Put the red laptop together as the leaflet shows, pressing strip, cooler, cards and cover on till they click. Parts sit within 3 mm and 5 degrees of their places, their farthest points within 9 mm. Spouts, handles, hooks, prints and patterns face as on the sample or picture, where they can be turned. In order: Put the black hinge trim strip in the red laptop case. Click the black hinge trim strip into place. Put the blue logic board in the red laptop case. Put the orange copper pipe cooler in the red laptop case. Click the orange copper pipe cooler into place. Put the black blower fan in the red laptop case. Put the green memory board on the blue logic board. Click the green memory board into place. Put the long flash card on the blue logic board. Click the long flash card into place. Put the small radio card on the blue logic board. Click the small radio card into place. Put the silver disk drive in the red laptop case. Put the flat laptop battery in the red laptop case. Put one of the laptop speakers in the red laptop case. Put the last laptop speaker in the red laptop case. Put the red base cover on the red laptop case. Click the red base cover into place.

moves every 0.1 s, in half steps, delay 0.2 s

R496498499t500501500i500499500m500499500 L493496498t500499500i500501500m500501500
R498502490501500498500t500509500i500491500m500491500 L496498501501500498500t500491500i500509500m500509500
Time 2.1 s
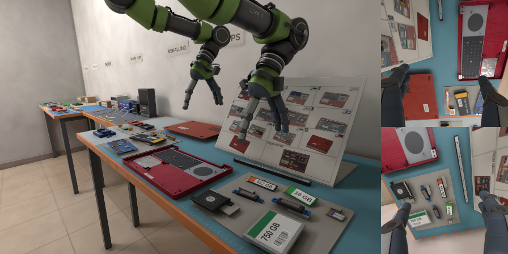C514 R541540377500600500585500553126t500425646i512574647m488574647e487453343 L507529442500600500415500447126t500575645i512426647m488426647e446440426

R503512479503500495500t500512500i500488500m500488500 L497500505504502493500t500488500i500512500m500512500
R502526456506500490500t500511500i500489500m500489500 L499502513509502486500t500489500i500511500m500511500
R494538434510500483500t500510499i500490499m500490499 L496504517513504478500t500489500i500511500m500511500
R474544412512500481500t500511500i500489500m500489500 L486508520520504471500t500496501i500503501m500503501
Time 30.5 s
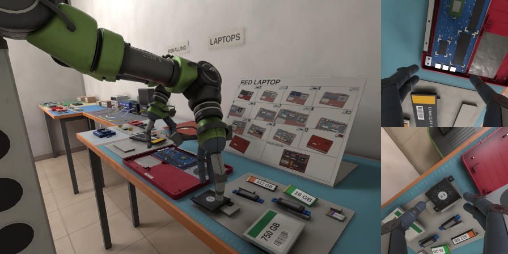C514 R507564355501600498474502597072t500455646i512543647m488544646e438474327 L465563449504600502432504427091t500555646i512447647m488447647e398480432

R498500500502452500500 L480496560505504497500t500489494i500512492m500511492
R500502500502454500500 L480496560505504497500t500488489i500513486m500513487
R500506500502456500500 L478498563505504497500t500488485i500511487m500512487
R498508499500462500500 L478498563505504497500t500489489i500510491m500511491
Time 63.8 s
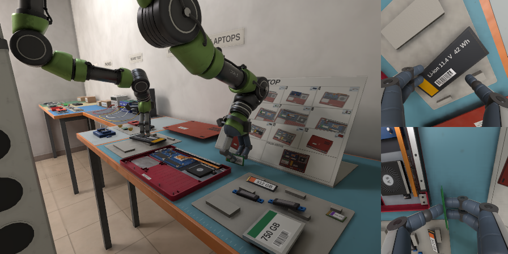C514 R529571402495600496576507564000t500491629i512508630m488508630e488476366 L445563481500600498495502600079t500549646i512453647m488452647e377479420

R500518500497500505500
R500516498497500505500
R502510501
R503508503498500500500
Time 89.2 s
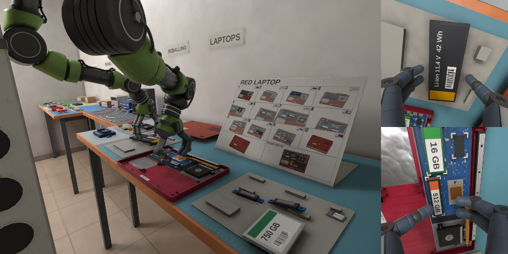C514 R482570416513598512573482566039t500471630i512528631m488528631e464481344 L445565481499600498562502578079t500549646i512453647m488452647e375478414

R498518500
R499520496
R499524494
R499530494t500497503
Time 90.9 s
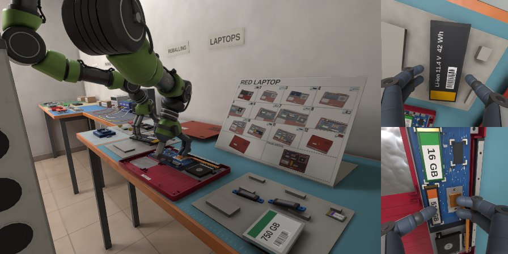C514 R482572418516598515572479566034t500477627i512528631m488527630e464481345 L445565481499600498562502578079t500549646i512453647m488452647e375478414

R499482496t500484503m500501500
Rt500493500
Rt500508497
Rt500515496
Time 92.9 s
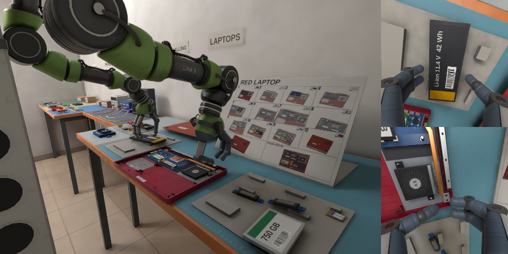C514 R518566389517597515577477560019t500481629i512517631m488517630e458480341 L445565481499600498562502578079t500549646i512453647m488452647e375478414

R611498407
R612498409500506498500
R611498407500506498500
R611500407498508499500
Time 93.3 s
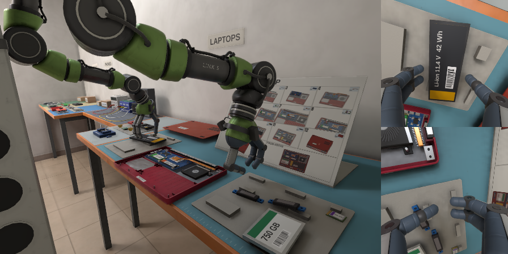C514 R534566375519597515579476557019t500481630i512518631m488517630e461480345 L445565481499600498562502578079t500549646i512453647m488452647e375478414

R611500407498508499500
R604502413
R594506422500506498500
R575508436
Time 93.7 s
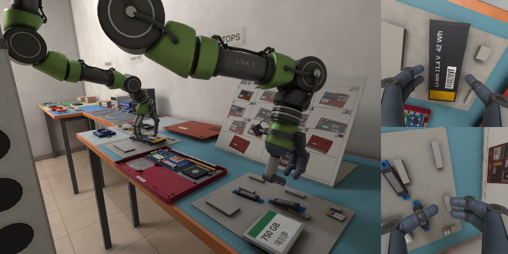C514 R553566360519597514581476554019t500481630i512518631m488517630e474480348 L445565481499600498562502578079t500549646i512453647m488452647e375478414

R555508454
R534504469
hold
hold
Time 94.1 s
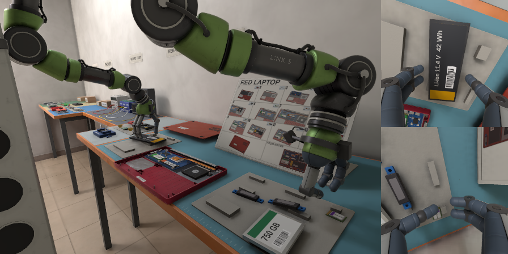C514 R566568349520597514582476552019t500481630i512518631m488517630e488478347 L445565481499600498562502578079t500549646i512453647m488452647e375478414

R500498500
hold
hold
hold
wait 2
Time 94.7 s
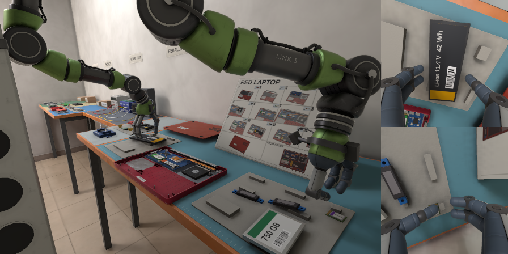C514 R568568348520597513582476552019t500481630i512518631m488517630e491477347 L445565481499600498562502578079t500549646i512453647m488452647e375478414

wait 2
R501494494500502500500
R503490489
R513490476
R518496465
R523500457
R521504458
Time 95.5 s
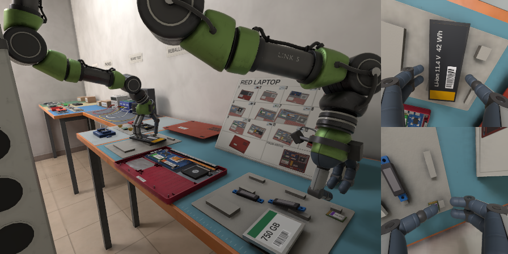C514 R569567346520597513582476551019t500481630i512518631m488517630e492476346 L445565481499600498562502578079t500549646i512453647m488452647e375478414

R519504467
R512506474
R507512486
R501522494
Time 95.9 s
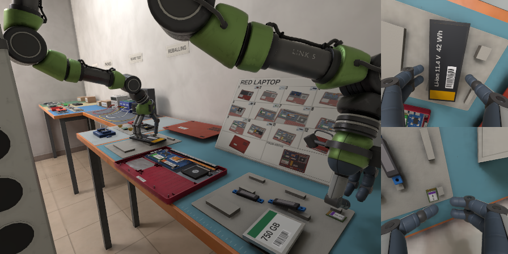C514 R572568340520597513582476551019t500481630i512518631m488517630e496475345 L445565481499600498562502578079t500549646i512453647m488452647e375478414

R498526499
R498524500
R498518500
R496514501
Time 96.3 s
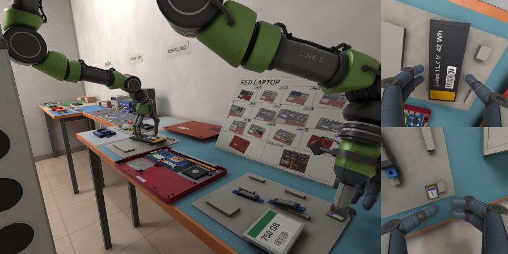C514 R573571338520597513582476551019t500481630i512518631m488517630e499474344 L445565481499600498562502578079t500549646i512453647m488452647e375478414

R494508508
R488502517
R479498532
R472498544
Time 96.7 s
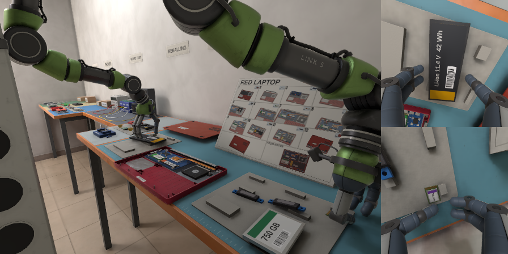C514 R573574338520597513582476551019t500481630i512518631m488517630e501473344 L445565481499600498562502578079t500549646i512453647m488452647e375478414

R466498547
R472496544
R478490530
R487484515498500500500
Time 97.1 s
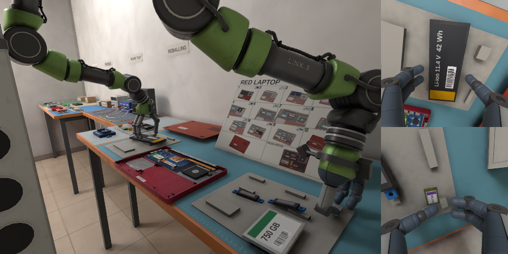C514 R569574345520597513582476551019t500481630i512518631m488517630e496475346 L445565481499600498562502578079t500549646i512453647m488452647e375478414

R485484508494500510500
R478486510488500519500
R472490513484500527500
R470492513482500529500
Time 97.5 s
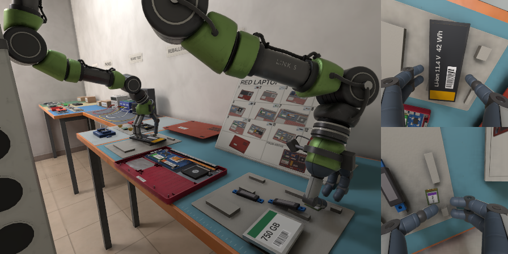C514 R566572349519597512583478552019t500481630i512518631m488517630e492476347 L445565481499600498562502578079t500549646i512453647m488452647e375478414

R477494508487500522500
R486494503
hold
hold
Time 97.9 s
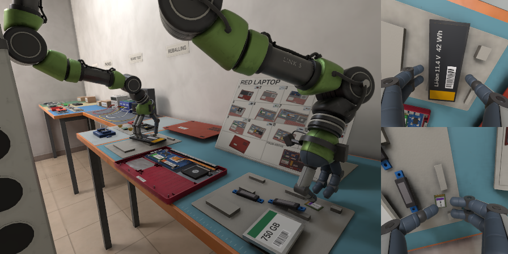C514 R561571351503600502585496553019t500481630i512518631m488517630e499474350 L445565481499600498562502578079t500549646i512453647m488452647e375478414

hold
hold
R500510498
R497520497500498500500
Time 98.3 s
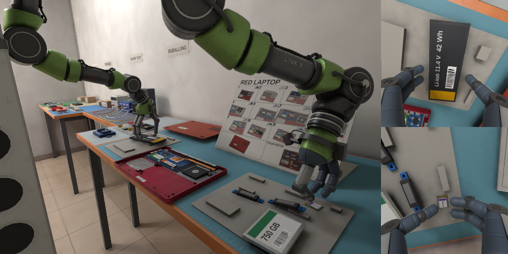C514 R561571351502600501585497553019t500481630i512518631m488517630e499474350 L445565481499600498562502578079t500549646i512453647m488452647e375478414

R497522497
R498518499
R500512498
R500508500
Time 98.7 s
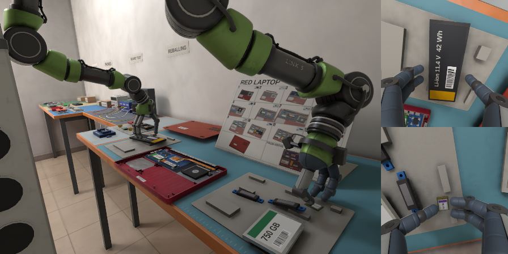C514 R561573350502600501584497553019t500481630i512518631m488517630e500473350 L445565481499600498562502578079t500549646i512453647m488452647e375478414

R498506500
hold
hold
hold
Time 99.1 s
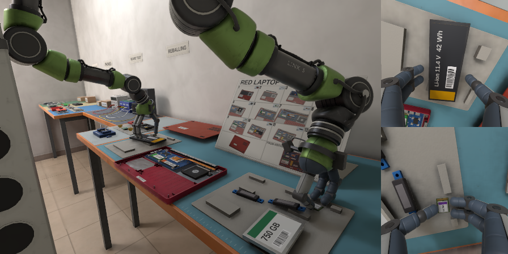C514 R561575350502600501584497553019t500481629i512518631m488517630e502473350 L445565481499600498562502578079t500549646i512453647m488452647e375477414

Rt500504500i500495500m500495500
hold
Rt500504500i500495499m500495500
Ri500495500m500498500
Rt500501500i500499499m500499499
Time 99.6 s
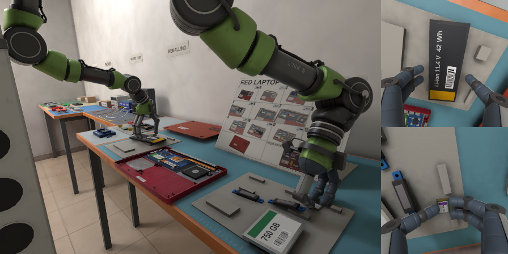C514 R561575350502600501584498554013t500484629i512515631m488514630e503473350 L445565481499600498562502578079t500549646i512453647m488452647e375478414

Rt500503498i500497498m500497498
hold
Rt500504498
hold
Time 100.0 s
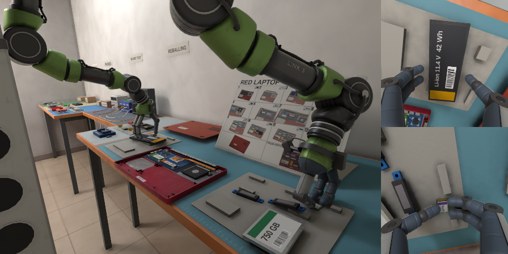C514 R561575350502600501584497554012t500485629i512514631m488514631e503473350 L445565481499600498562502578079t500549646i512453647m488452647e375478414

hold
R498492499
R496482499
R494470501
R489464507501500498500
R475464523501498498500
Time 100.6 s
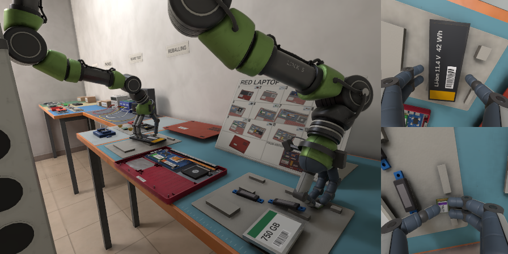C514 R561573350502600501584497554012t500484629i512514631m488514631e500474350 L445565481499600498562502578079t500549646i512453647m488452647e375478414

R453470542
R429478565501496498500
R413486581
R402492590504496499500
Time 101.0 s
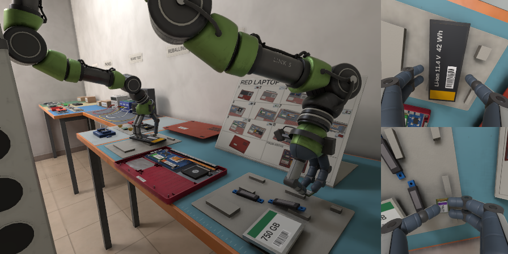C514 R555568356504600502584496554012t500484629i512514631m488514631e489477351 L445565481499600498562502578079t500549646i512453647m488452647e375478414

R401496592504496499500
R401500592504494499500
R399500592
R399500592502496500500
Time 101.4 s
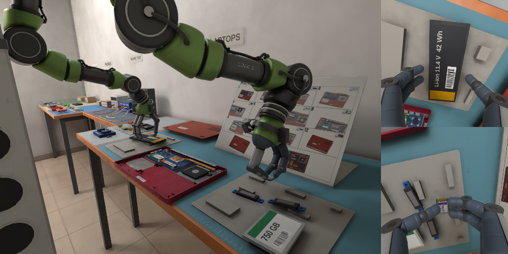C514 R540567370505600503583495556012t500484629i512514631m488514631e478479351 L445565481499600498562502578079t500549646i512453647m488452647e375478414

R399500594502496501500
R399500594502494501500
R399500594
R399500592502496501500
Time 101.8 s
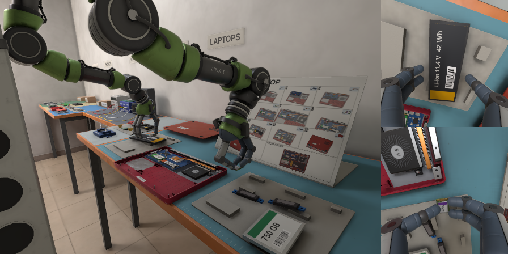C514 R524567386505600503581494558012t500484629i512514631m488514631e469480349 L445565481499600498562502578079t500549646i512453647m488452647e375478414

R399500592501496504500
R401500594501496504500
R402500596501496506500
R399500594501496506500
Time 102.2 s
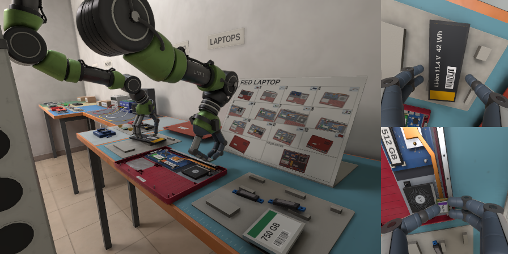C514 R507567402504600503579495561012t500484629i512514631m488514631e466481348 L445565481499600498562502578079t500549646i512453647m488452647e375478414

R399500594499494506500
R399502594
R403504593499496504500
R412510585501496504500
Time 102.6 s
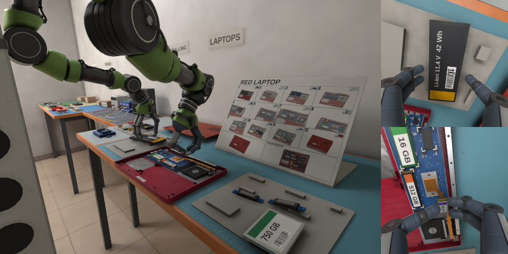C514 R490567418502600503578497563012t500484629i512514631m488514631e468480353 L445565481499600498562502578079t500549646i512453647m488452647e375478414

R423514574501496504500
R441516555
R458514539
R476510520
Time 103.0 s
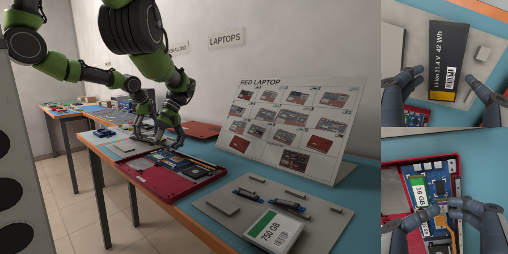C514 R475569432500600502576498565012t500484629i512514631m488514631e469479364 L445565481499600498562502578079t500549646i512453647m488452647e375478414

R490504509
R496500501500500502500
hold
hold
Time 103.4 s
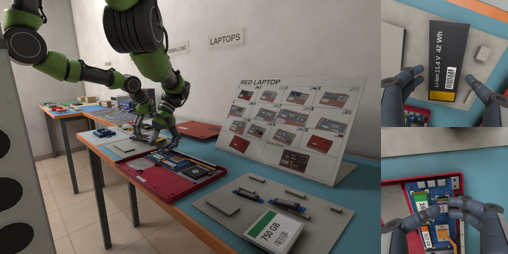C514 R471571436500600502576499565012t500484629i512514631m488514631e469477370 L445565481499600498562502578079t500549646i512453647m488452647e375478414

hold
hold
R501500498
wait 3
R500500498496500499500
